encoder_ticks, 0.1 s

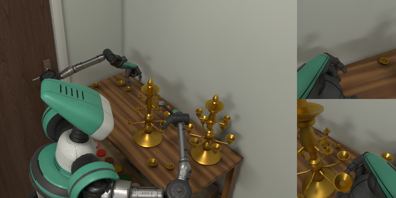R joints 102 34 -72 99 93 -59 40, 520 67 184, -27 42 -87, 82 57 3, 28, tips 14 17 124, 15 75 126, 6 44 63, -10 42 57, -22 41 52. L joints 113 92 -87 93 96 -59 26, 548 487 150, 14 -36 -92, -95 -32 -2, 38, tips 15 -11 124, 14 -83 125, 6 -44 74, -10 -40 66, -22 -39 60. Torso joints 158. Base. Camera -166 -1066 1336, 36 71 -61, 90 -44 4
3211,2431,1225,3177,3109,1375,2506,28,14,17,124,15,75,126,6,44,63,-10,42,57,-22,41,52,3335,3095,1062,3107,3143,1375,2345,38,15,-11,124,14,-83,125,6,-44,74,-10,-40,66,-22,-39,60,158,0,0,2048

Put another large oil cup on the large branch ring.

3201,2387,1221,3119,3109,1382,2469,13,15,25,123,15,66,124,6,45,63,-10,41,57,-21,40,52,3309,3079,1060,3003,3173,1382,2241,38,14,-10,124,15,-82,125,6,-44,74,-10,-40,66,-21,-39,60,158,0,0,2048
